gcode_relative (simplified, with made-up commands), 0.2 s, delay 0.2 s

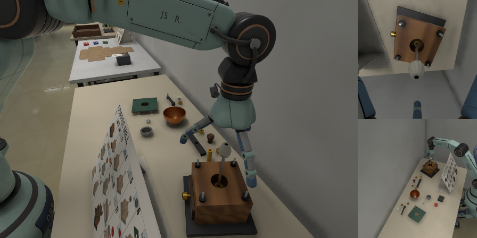R 537 -204 987, 0 -3 -100, 81 -59 1, 142, tips 0 -104 132, 91 52 133, -89 52 134. Base. Camera 316 -458 1303, 30 76 -57, 93 -37 -1

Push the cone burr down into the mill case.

G91 G1 X-0.3 Y-0.1 Z3.3 A0.1 B-0.3 C-5.1 S142.1
M100 (thumb) 0.0 8.1 4.6
M100 (index) -9.0 -5.4 6.1
M100 (middle) 9.7 -5.4 6.0
